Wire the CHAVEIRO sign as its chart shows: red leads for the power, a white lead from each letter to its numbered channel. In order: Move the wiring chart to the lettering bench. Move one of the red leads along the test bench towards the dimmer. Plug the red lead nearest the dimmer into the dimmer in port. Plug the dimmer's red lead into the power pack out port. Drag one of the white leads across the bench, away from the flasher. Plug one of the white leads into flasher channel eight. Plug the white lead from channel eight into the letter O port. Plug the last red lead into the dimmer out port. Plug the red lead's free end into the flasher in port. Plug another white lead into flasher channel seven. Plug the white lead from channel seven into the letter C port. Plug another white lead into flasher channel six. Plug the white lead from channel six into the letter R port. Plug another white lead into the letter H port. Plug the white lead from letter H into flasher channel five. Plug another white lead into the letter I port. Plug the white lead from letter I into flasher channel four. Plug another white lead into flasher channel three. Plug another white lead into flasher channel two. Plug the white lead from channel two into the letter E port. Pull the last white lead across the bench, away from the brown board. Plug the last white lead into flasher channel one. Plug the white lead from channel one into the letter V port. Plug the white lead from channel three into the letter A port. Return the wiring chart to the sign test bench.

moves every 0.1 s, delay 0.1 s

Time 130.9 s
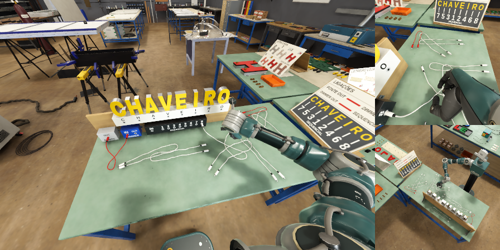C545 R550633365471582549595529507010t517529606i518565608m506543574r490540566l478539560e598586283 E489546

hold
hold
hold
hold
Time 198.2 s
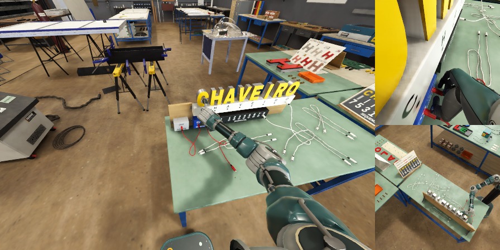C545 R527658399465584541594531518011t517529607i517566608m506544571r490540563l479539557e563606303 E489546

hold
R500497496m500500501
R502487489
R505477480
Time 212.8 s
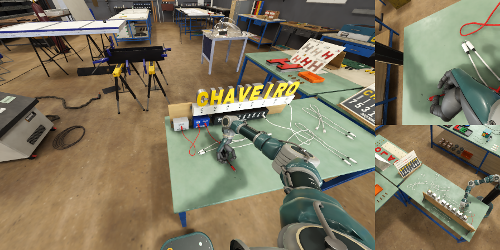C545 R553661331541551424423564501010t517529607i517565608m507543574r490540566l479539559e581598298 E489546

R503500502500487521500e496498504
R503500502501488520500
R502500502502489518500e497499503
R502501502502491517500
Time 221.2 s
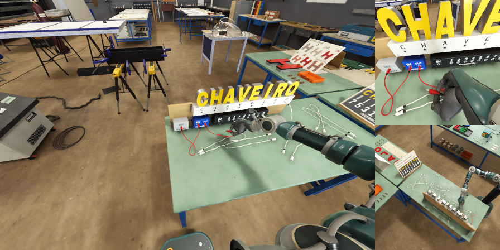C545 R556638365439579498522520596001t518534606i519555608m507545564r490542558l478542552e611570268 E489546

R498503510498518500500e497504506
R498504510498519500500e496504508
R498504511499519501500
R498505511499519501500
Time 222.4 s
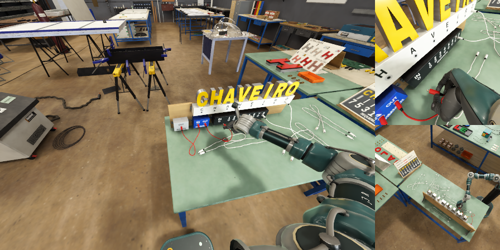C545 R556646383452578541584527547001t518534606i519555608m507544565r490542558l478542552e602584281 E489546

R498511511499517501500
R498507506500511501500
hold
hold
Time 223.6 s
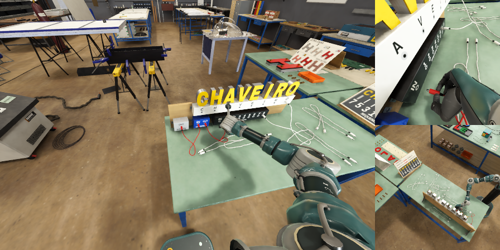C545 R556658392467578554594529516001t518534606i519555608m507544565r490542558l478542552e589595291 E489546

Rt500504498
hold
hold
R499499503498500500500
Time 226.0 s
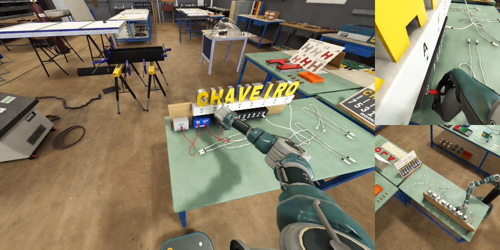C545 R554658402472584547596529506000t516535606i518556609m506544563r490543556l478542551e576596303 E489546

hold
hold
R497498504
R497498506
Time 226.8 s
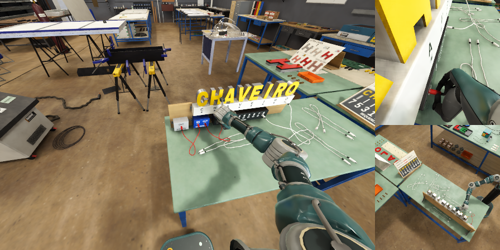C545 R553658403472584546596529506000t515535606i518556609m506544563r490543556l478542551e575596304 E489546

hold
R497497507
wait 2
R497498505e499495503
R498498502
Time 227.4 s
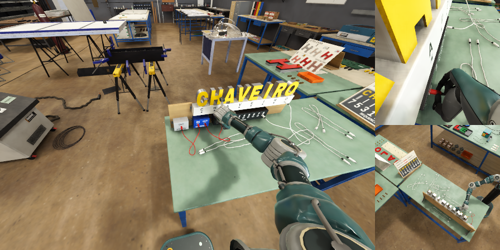C545 R553658404472584546596529505000t515536605i518556609m506544563r490543556l478542551e574597305 E489546

R499499499
R499499498t504516491i504482488
R499499497t501506497i501493496
Rt500499500i500501500
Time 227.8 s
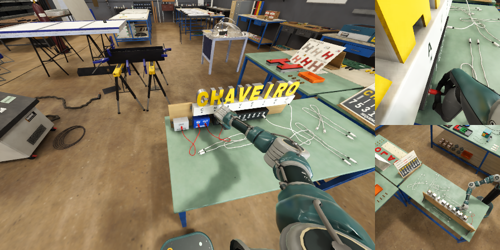C545 R554658403472584547596529506000t515536606i518556609m506544563r490543556l478542551e576596303 E489546

hold
Rt500498500i500502500
Rt500497500i500502500
Rt500494500i499507499m500500502r500499501l500499501
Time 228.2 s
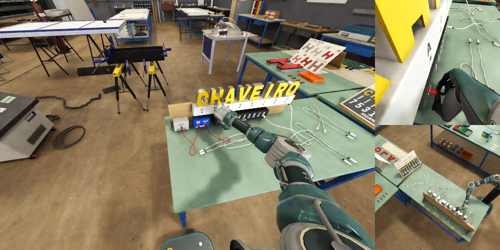C545 R553658402472584547596529506002t515534606i518558609m506544563r490543556l478542551e576595303 E489546

Rt501494500i499510499m500499506r500499504
Rt502497501i499507499m500500506l501498505
Ri500502500m500500506r500499507l501499504
Ri500499500m500500505
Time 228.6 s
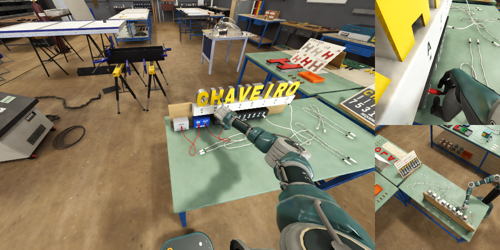C545 R553658402472584547595529506012t516528606i517567608m506544568r490541559l478540553e576596302 E489546

Rm500500504r500499505l501498503
R500499498m500500503r500500502l501499503
Ri500499500r500500502
R500497496l500500501
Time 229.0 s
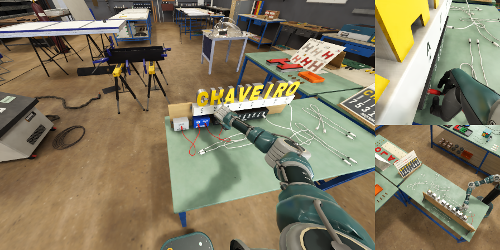C545 R554658402472584547596529506011t517528607i517566608m506544573r490540565l479538557e576595302 E489546

R501487489l500500501
R503477480
R504473473
R503473468l500501501
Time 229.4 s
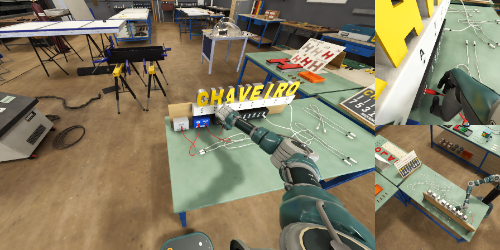C546 R554653398472584547596529506011t517529607i518565608m506544574r490540566l479538559e581594299 E489546

R502473466
R501474464
R501476463e524484482
R501478462
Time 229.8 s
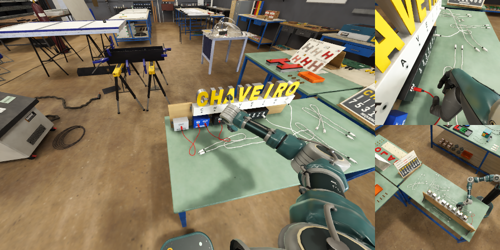C545 R556642384472583547596529506011t517529607i518565608m506544574r490541566l479539560e592589291 E489546

R502481462
R502485465
R501491478499499500500
hold
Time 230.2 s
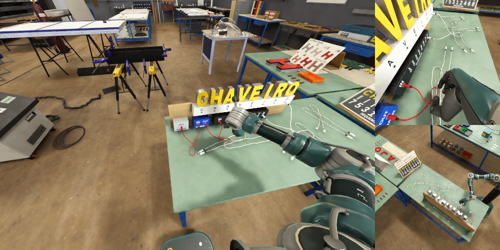C545 R556634369472583548596529506011t517529607i518565608m506544574r490540566l479539560e601583283 E489546

hold
hold
B500499500
B500494500
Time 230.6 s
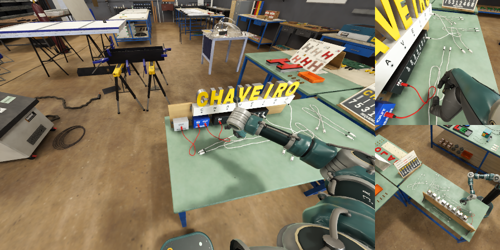C545 R556633367472584547596529506011t517529607i518565608m506544574r490541566l479539560e602582282 E489546

B500486500
B500476499
B501467498
B501460498
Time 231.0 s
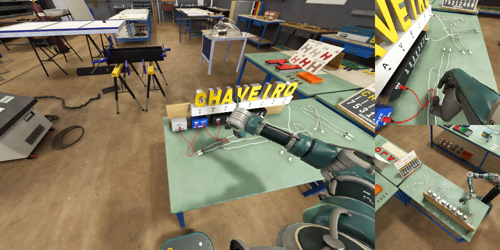C545 R557633367472584547596529506011t517529607i518565608m506544574r490541566l479539560e603582282 E489546

B501458499
B500459499
B500462498
B500468498
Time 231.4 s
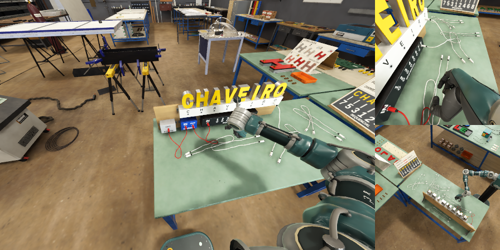C545 R557634367471584546595529506011t517529607i518565608m506544574r490541566l479539560e602582282 E489546

B501476499
B501485500
hold
hold
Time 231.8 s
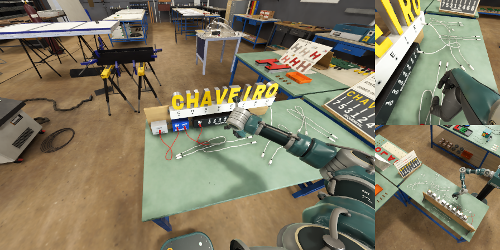C545 R556633367471584546595529506011t517529607i518565608m506544574r490541566l479539560e601582283 E489546

hold
hold
hold
R501500499
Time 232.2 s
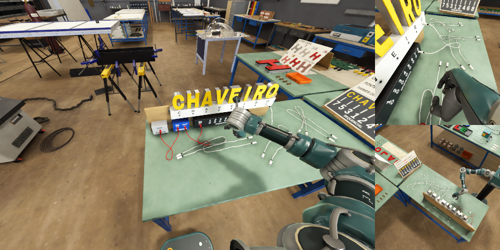C545 R556633367472584547596529507011t517529607i518565608m506544574r490541566l479539560e602582283 E489546

hold
hold
R499500499
R499504499e500505499
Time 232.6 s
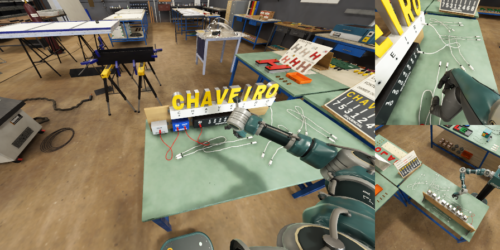C545 R556633367471584546595529506011t517529607i518565608m506544574r490541566l479539560e602582282 E489546

R499511499e501512499
R499518499e501518500
R500524499e501522499
R500526499e500524499
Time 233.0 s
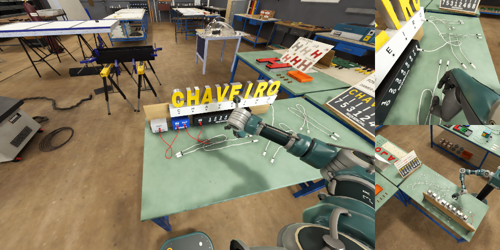C545 R556634367471584546595529507011t517529607i518565608m506544574r490541566l479539560e602581283 E489546

R499525498e500523499
R499521499e500521499
R499517499e500519500
R499517499e501519500
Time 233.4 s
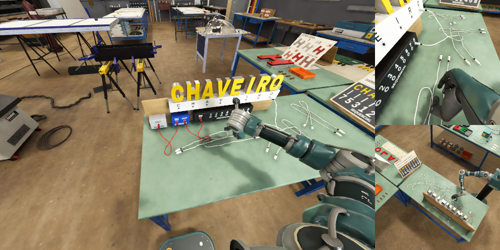C545 R556636367471584546595529506011t517529607i518565608m506544574r490540566l479539560e602582282 E489546

R499520499e501521499
R500520499e500521499
R500518499e501519499
R499517499e501519500
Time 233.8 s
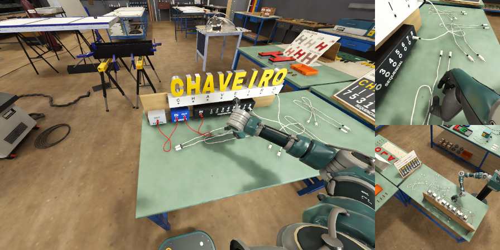C545 R557635367471584546595529506011t517529607i518565608m506544574r490541566l479539560e602582282 E489546

R499513499e501518500
R499506499
hold
hold
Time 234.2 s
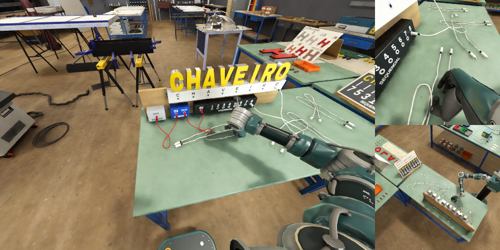C545 R557633367471584547596529506011t517529607i518565608m506544574r490541566l479539560e602582282 E489546

hold
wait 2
R499498500
R499493504502500499500
R500486511506500498500
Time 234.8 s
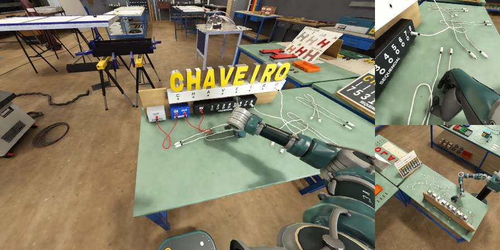C545 R556633367471584546595529506011t517529607i518565608m506544574r490541566l479539560e602582283 E489546

R501478519509501497500
R501470525511501496500e494505507
R502461529514502495500e491507509
R504452532517503495500e490507510
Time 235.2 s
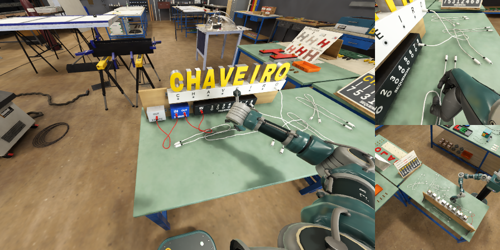C545 R557624376475579556597524509011t517529607i518565608m506544574r490541566l479539560e600583285 E489546

R507443533519504494500e489505512
R510435532521506493500e486506514
R514428529523509493500e483506516
R518423524523512494500e481505518
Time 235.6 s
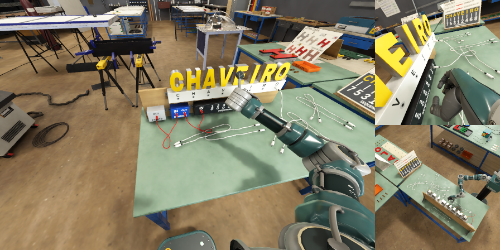C545 R562600391486563576599512508011t517529607i518565608m506544574r490541566l479539560e595585291 E489546

R523419517523515495500e479504519
R528418508523517495500e477503520
R534419499522520496500e475503520
R539424490520523499500e472501521
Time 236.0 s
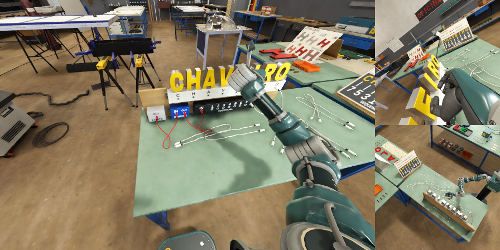C545 R573565399508536593599504490011t517529607i518565608m506544574r490540566l479539560e587587299 E489546

R543433482517525502500e469499522
R546444475514526504500e467497522
R547458471510527507500e463496522
R545474469505527511500e460492522
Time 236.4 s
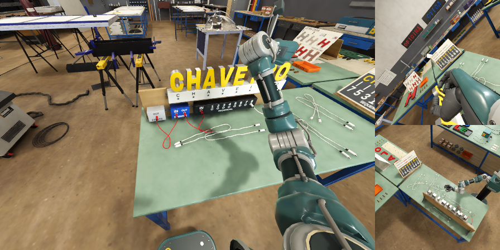C545 R592536392541514590590511458011t517529607i518565608m506544574r490541566l479539560e574586309 E489546

R540491470500526514500e458488521
R532505473495523515500e458486519
R522517478491519516500e458485516
R511525483487515516500e459484513
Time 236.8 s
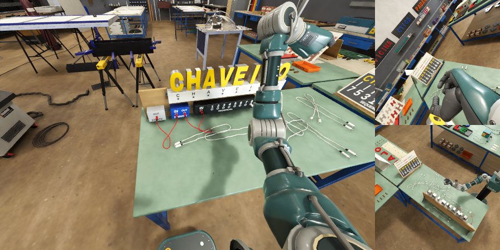C545 R610531379567524570565526429011t517529607i518565608m506544574r490540566l479539560e557582318 E489546

R500528488485512516500e461482510
R491529492483509515500e463482507
R484528496483505513500e466480507
R479525499483502512500e469481504
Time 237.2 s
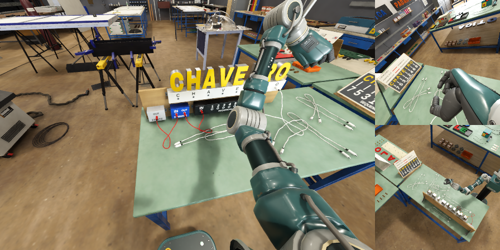C545 R612543373569553550545523414011t517529607i518565608m506544574r490540566l479539560e540575323 E489546

R476522500484500510500e474483503
R476518501485499508500e476484501
R477514501487498506500e480486501
R478510501489498505500e485490499
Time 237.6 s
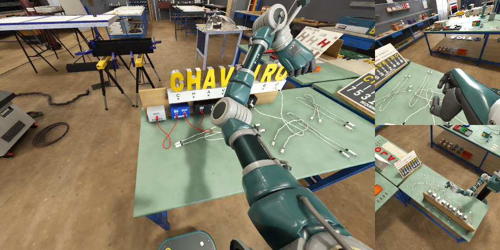C546 R602554373559573534542508410011t517529607i518565608m506544574r490541566l479539560e528568324 E489546

R482507501491498504500e489492498
R487504501494498502500e492492500
R492502500497499501500e496495500
R496501499
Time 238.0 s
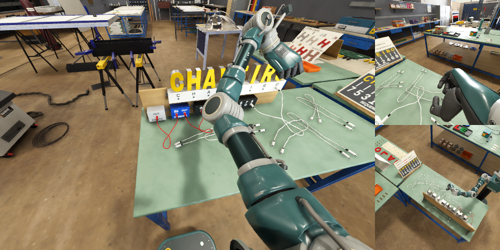C545 R595558374554580526545499411011t517529607i518565608m506544574r490541566l479539560e522564324 E489546

hold
hold
R499499498
R499500498
R499512498
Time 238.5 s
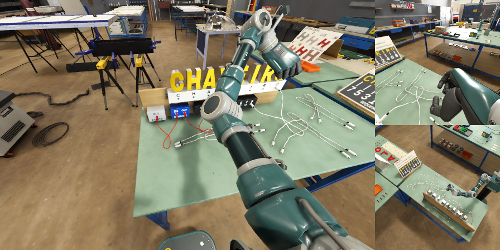C546 R594558374553581525545498411011t517529607i518565608m506544574r490540566l479539560e521564324 E489546

R499527498
R499539499
R499543499
R499545498e501533493
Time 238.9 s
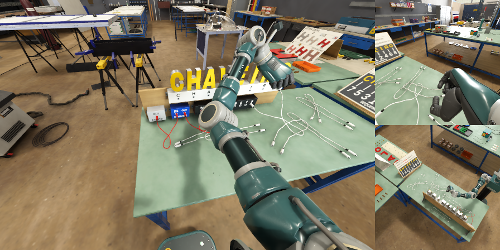C546 R594571374553581525545498411011t517529607i518565608m506544574r490541566l479539560e519572323 E489546

R498546498e504534492
R499547498e505532491
R499546498e506530490
R499546498e506527491
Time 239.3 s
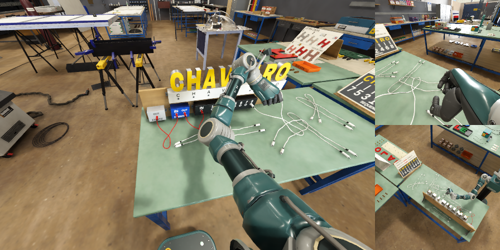C546 R594592374553581525545498411011t517529607i518565608m506544574r490541566l479539560e519586319 E489546

R499547499
R499547499
R498546498
R499543498
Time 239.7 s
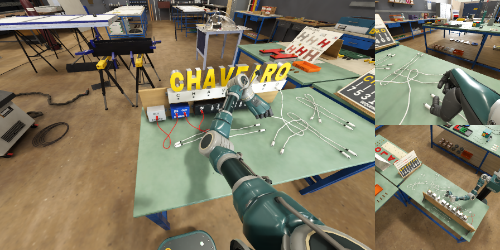C546 R594612374553581525545498411011t517529607i518565608m506544574r490541566l479539560e520598314 E489546

R499541499
R499536499
R499531499
R499519499
